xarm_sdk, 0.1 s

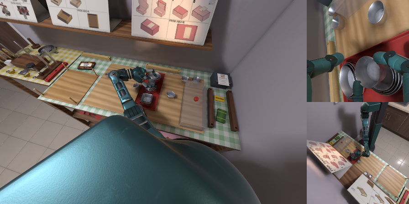R 399 433 126, 71 -30 -64, -59 24 -77, 57, tips 0 -35 153, 33 19 153, -33 19 153. Base. Head 49 59. Camera 75 52 651, 34 39 -85, 75 -66 0
arm.set_servo_cartesian([399.4, 433.5, 125.7, -129.7, -0.2, -112.5])
arm.set_gripper_position(329)
arm.move_thumb(0.0, -35.3, 152.6)
arm.move_index(32.6, 18.8, 152.6)
arm.move_middle(-32.7, 18.9, 152.8)
base.move(0.0, 0.0, 0.0)
head.move(48.8, 58.7)

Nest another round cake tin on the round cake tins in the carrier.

arm.set_servo_cartesian([399.6, 444.4, 125.1, -130.0, 0.0, -112.1])
arm.set_gripper_position(243)
arm.move_thumb(0.0, -35.5, 152.7)
arm.move_index(24.6, 13.8, 150.6)
arm.move_middle(-24.7, 13.9, 150.8)
base.move(-0.2, 0.0, 0.0)
head.move(48.7, 58.7)
